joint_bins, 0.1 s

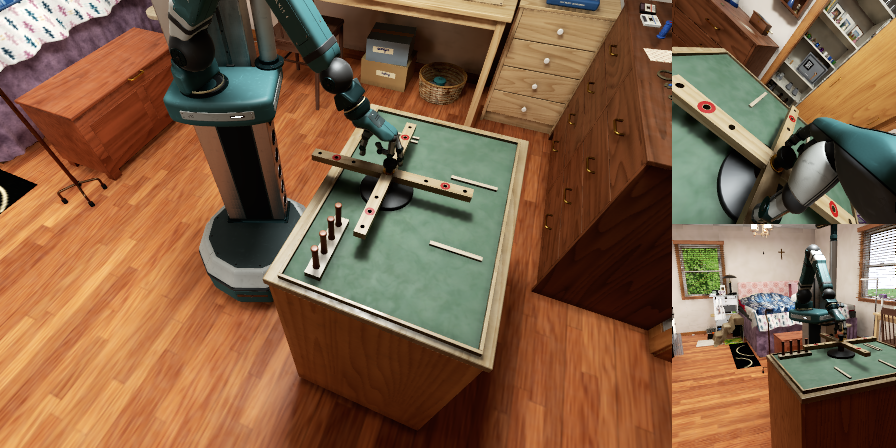R joints -64 26 117 -1 0, 285 500 119, 1 3 -100, 43 90 3, 60, tips 15 -3 124, 17 101 124, 6 43 74. Torso joints 650. Base. Camera 1004 405 767, -61 -2 -79, -2 100 -1

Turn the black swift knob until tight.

130 127 131 125 128 158 128 128 128 128 128 128 128 128 128 128 128 128 128
